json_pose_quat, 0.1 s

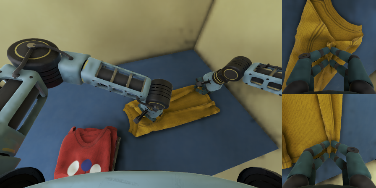R 505 -313 25, 33 10 -94, 90 27 34, 0, tips 18 -5 131, 19 11 132, -19 8 132, -19 -8 131. L 362 -37 39, 23 7 -97, 69 69 21, 0, tips 18 9 128, 19 -6 127, -19 -8 128, -19 8 128. Base. Head 0 56. Camera 124 -2 536, 56 0 -83, 0 -100 0
{"right": {"position": [0.505, -0.313, 0.025], "rotation": [0.103, 0.588, 0.790, 0.138], "gripper": 0.000, "thumb": [0.018, -0.005, 0.131], "index": [0.019, 0.011, 0.132], "middle": [-0.019, 0.008, 0.132], "ring": [-0.019, -0.008, 0.131]}, "left": {"position": [0.362, -0.037, 0.039], "rotation": [0.092, 0.387, 0.914, 0.077], "gripper": 0.000, "thumb": [0.018, 0.009, 0.128], "index": [0.019, -0.006, 0.127], "middle": [-0.019, -0.008, 0.128], "ring": [-0.019, 0.008, 0.128]}, "base": [0.000, 0.000, 0.000], "head": [0.000, 0.978]}

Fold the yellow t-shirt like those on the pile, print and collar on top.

{"right": {"position": [0.499, -0.315, 0.025], "rotation": [0.100, 0.593, 0.788, 0.135], "thumb": [0.018, 0.023, 0.112], "index": [0.019, -0.032, 0.099], "middle": [-0.019, -0.034, 0.097], "ring": [-0.019, 0.032, 0.099]}, "left": {"position": [0.356, -0.039, 0.035], "rotation": [0.095, 0.383, 0.916, 0.080], "thumb": [0.019, -0.011, 0.116], "index": [0.019, 0.023, 0.106], "middle": [-0.019, 0.024, 0.105], "ring": [-0.019, -0.024, 0.106]}}
